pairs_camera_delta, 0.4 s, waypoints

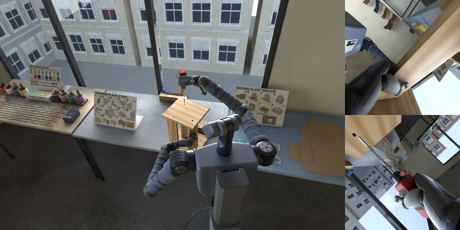R 60 -262 1587, -24 -58 78, -90 43 5, 0, tips 24 33 125, 21 47 113, 5 33 95, -8 32 95, -26 43 104. L 147 138 1650, 53 -75 39, -82 -34 45, 11, tips 16 -33 124, 22 -59 125, 5 -60 125, -12 -59 122, -26 -59 109. Base. Camera 2225, -8 -74 -67

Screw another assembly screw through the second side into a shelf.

R: position x=-4 y=+5 z=+0 rotation rx=+0.1 ry=-0.1 rz=+0.2 thumb thumb_x=-3 thumb_y=+20 thumb_z=-5 index index_x=-2 index_y=-15 index_z=-9 middle middle_x=+1 middle_y=-7 middle_z=-17 ring ring_x=+2 ring_y=-7 ring_z=-10 little little_x=+10 little_y=-8 little_z=-6 | L: position x=-1 y=+0 z=+0 rotation rx=-0.2 ry=+0.4 rz=-0.2 grip=-11 thumb thumb_x=+7 thumb_y=-49 thumb_z=-34 index index_x=-3 index_y=+29 index_z=-15 middle middle_x=+0 middle_y=+15 middle_z=-7 ring ring_x=+1 ring_y=+10 ring_z=-4 little little_x=+1 little_y=+4 little_z=-1 | base forward=+0 left=+0 turn_left=+0.0
